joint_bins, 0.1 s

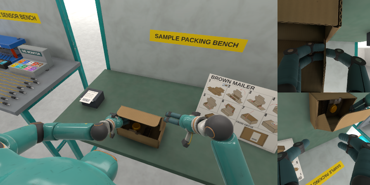R joints 35 43 -1 129 65 -91 -45, 458 -177 231, 49 50 -71, -20 86 47, 66, tips 0 -42 142, 12 41 142, -12 41 142. L joints 44 38 -56 122 -9 -85 -16, 506 108 105, 87 0 -49, 0 100 -1, 0, tips 0 10 129, 12 -5 130, -12 -5 129. Torso joints 476. Base. Camera 22 -186 752, 70 29 -65, 37 -93 -1

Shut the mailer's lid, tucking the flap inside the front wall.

139 127 126 124 132 118 146 133 128 128 128 128 128 128 128 128 128 128 128 128 128 128 128 128 0 128 128 128 128 128 128 128 128 128 128 128 128 128
